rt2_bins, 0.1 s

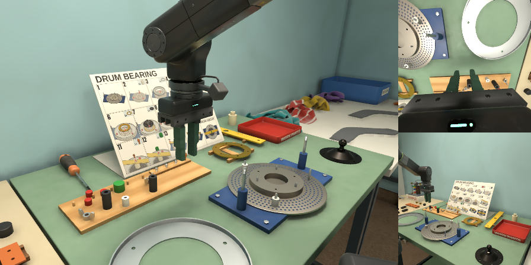R 486 -171 996, -1 0 -100, 46 89 0, 24. Base. Camera 320 348 1239, 24 -91 -34, -96 -27 2

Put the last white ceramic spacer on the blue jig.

0 148 134 120 128 128 127 198 128 128 128
